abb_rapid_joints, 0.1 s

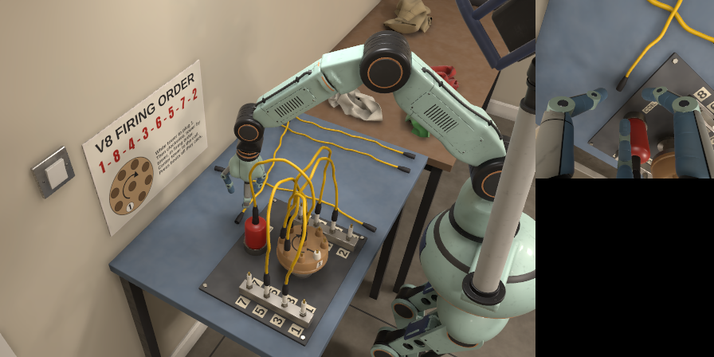R joints -20 39 85 -5 44 -166, 550 202 926, 10 2 -100, -98 -15 -10, 56, tips 0 -36 147, 31 18 147, -31 18 146. Torso joints 292. Base. Camera -1 1006 1904, 37 -63 -69, -86 -52 1
MoveAbsJ [-20.2,39.2,85.1,-4.8,43.8,-165.6], vmax, fine, tool0;
g_MoveTo 56.3;
Set_thumb [0.0,-36.2,146.7];
Set_index [31.4,17.8,146.6];
Set_middle [-31.2,18.3,146.3];
Set_torso [291.6];
Set_base [0.0,0.0,0.0];

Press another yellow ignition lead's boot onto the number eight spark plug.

MoveAbsJ [-20.8,42.6,84.0,-4.4,41.8,-165.7], vmax, fine, tool0;
Set_thumb [0.0,-36.0,146.7];
Set_index [31.4,18.5,146.1];
Set_middle [-31.6,17.9,146.3];
Set_base [-0.1,0.1,0.0];
